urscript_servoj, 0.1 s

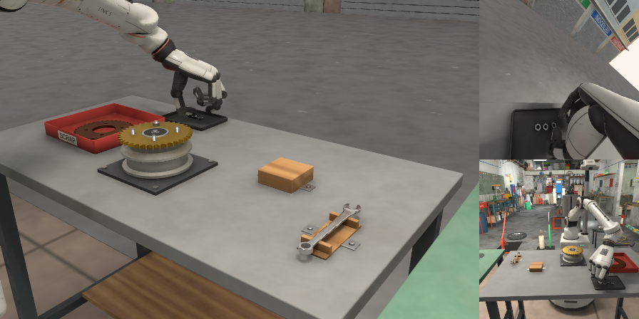R joints -20 47 65 -58 59 60, 835 174 19, 4 -3 -100, 84 -54 5, 11, tips 25 44 155, 25 89 156, 9 62 105, -14 57 94, -31 56 85. Torso joints 409. Base. Camera 18 -751 409, 66 64 -39, 69 -73 -1
servoj([-0.3527, 0.8217, 1.1301, -1.0100, 1.0233, 1.0488])
rq_move(235)
set_thumb([0.025, 0.044, 0.155])
set_index([0.025, 0.089, 0.156])
set_middle([0.009, 0.062, 0.105])
set_ring([-0.014, 0.057, 0.094])
set_little([-0.031, 0.056, 0.085])
set_torso([0.409])
set_base([0.000, 0.000, 0.0000])

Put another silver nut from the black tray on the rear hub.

servoj([-0.3524, 0.8324, 1.1456, -1.0135, 0.9846, 1.0794])
rq_move(236)
set_ring([-0.014, 0.057, 0.093])
set_little([-0.030, 0.056, 0.085])
set_base([0.000, 0.000, -0.0002])
